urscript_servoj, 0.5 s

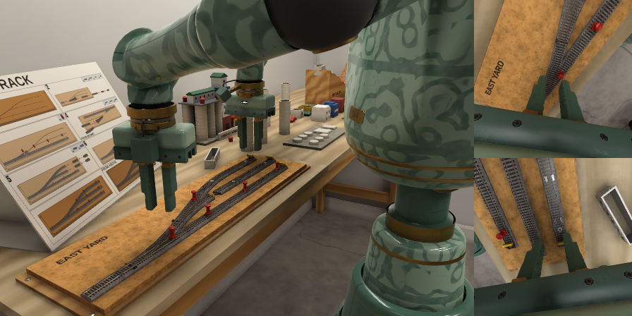R joints 60 59 -92 127 -150 92 -6, 306 -239 51, 0 0 -100, 78 -63 0, 30. L joints 75 21 -93 79 -133 93 -78, 495 101 68, 0 0 -100, -94 33 0, 21. Torso joints 425. Base. Camera 434 662 318, -10 -94 -31, -99 11 -3
servoj([1.0534, 1.0319, -1.5992, 2.2209, -2.6188, 1.6087, -0.1080]) # right
rq_move(185) # right
servoj([1.3124, 0.3741, -1.6151, 1.3752, -2.3199, 1.6171, -1.3576]) # left
rq_move(207) # left
set_torso([0.425])
set_base([0.000, 0.000, 0.0000])

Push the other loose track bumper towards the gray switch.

servoj([0.9822, 1.0076, -1.6427, 2.2749, -2.7326, 1.6101, -0.0074]) # right
servoj([1.3127, 0.3743, -1.6151, 1.3761, -2.3201, 1.6173, -1.3570]) # left
set_base([0.000, 0.000, -0.0001])
